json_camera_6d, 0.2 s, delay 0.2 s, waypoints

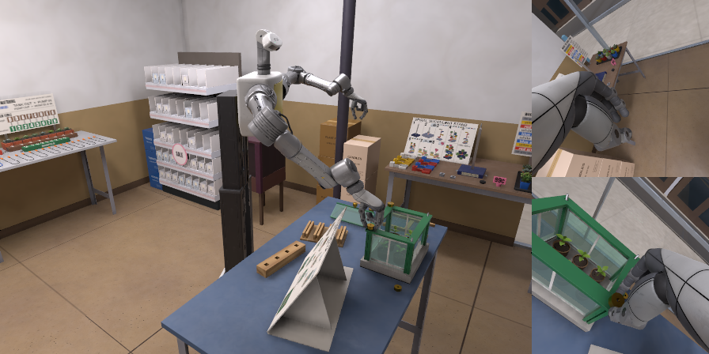R 392 180 1332, 2 93 37, 86 17 -48, 11, tips 15 31 134, 16 69 136, 7 47 80, -11 44 71. L 552 -359 2128, 2 93 37, -100 1 3, 18, tips 16 -34 134, 26 -68 135, 7 -68 135, -11 -44 71. Base. Camera 851, -2 -93 -37
{"right": {"position": [0.392, 0.180, 1.332], "rotation": [0.504, -0.330, 0.798, 0.863, 0.168, -0.476], "gripper": 0.011, "thumb": [0.015, 0.031, 0.134], "index": [0.016, 0.069, 0.136], "middle": [0.007, 0.047, 0.080], "ring": [-0.011, 0.044, 0.071]}, "left": {"position": [0.552, -0.359, 2.128], "rotation": [-0.019, 0.369, -0.929, -1.000, 0.013, 0.025], "gripper": 0.018, "thumb": [0.016, -0.034, 0.134], "index": [0.026, -0.068, 0.135], "middle": [0.007, -0.068, 0.135], "ring": [-0.011, -0.044, 0.071]}, "base": [0.000, 0.000, 0.000]}

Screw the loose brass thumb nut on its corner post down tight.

{"right": {"position": [0.392, 0.180, 1.332], "rotation": [0.818, -0.232, 0.526, 0.574, 0.293, -0.765], "gripper": 0.000, "thumb": [0.017, 0.052, 0.128], "index": [0.019, 0.049, 0.129], "middle": [0.007, 0.047, 0.075], "ring": [-0.011, 0.044, 0.067]}, "left": {"position": [0.552, -0.359, 2.128], "rotation": [-0.019, 0.369, -0.929, -1.000, 0.012, 0.025], "gripper": 0.018, "thumb": [0.016, -0.034, 0.134], "index": [0.026, -0.068, 0.135], "middle": [0.007, -0.068, 0.135], "ring": [-0.011, -0.044, 0.071]}, "base": [0.000, 0.000, 0.000]}
